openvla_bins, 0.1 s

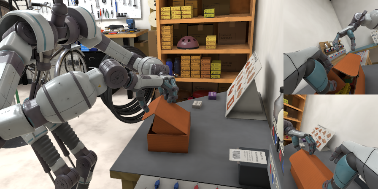R 59 33 1105, 28 75 60, 88 -45 16, 73, tips 21 12 153, 30 105 154, 6 106 154. L 123 32 1294, 6 91 -41, -28 41 87, 36, tips 21 -30 153, 30 -86 155, 6 -85 154. Base. Camera 591, -6 -94 -32

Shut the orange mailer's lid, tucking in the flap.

128 127 135 124 136 140 159 128 128 128 128 128 128 128 128 128 128 128 128 128 128 128 73 128 128 128 128 128 128 128 128 128 128 128 128
